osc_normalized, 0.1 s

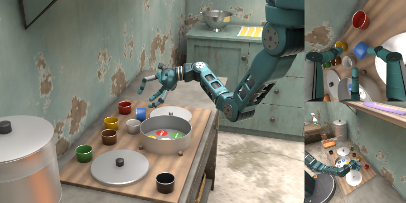R 629 -89 120, 56 42 -71, -61 -37 -70, 66, tips 0 -42 153, 36 20 152, -35 20 152. Base. Camera -213 1035 758, 53 -73 -42, -81 -59 -1

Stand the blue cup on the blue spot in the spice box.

[0.012, 0.013, 0.001, -0.064, 0.077, 0.017, 0.08, 0.000, 0.000, 0.000, 0.000, 0.000, 0.000, -0.008, 0.003, 0.000, 0.000, 0.000, 0.000]
